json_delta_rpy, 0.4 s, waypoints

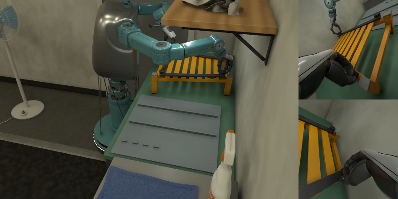R 605 -398 153, 0 0 -100, 91 40 0, 25, tips 15 26 125, 24 66 125, 7 66 126. L 363 -40 153, 0 0 -100, -67 75 0, 25, tips 15 -25 125, 24 -64 126, 6 -66 125. Base. Camera 70 -1638 852, 8 82 -57, 99 -10 -1

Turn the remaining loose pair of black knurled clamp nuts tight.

{"right": {"position": {"x": -0.3, "y": 0.5, "z": 0.2}, "rotation": {"roll": 0.1, "pitch": 0.0, "yaw": -41.6}, "grip": 0.06, "thumb": {"thumb_x": 2.7, "thumb_y": 29.9, "thumb_z": -11.3}, "index": {"index_x": -2.1, "index_y": -14.2, "index_z": -5.1}, "middle": {"middle_x": -1.4, "middle_y": -14.1, "middle_z": -6.8}}, "left": {"position": {"x": 0.2, "y": 0.5, "z": -0.2}, "rotation": {"roll": 0.5, "pitch": -0.1, "yaw": -41.6}, "grip": 0.06, "thumb": {"thumb_x": 2.9, "thumb_y": -31.7, "thumb_z": -11.8}, "index": {"index_x": -3.0, "index_y": 14.7, "index_z": -5.8}, "middle": {"middle_x": -1.1, "middle_y": 15.0, "middle_z": -6.1}}, "base": {"forward": 0.0, "left": -0.1, "turn_left": 0.0}}
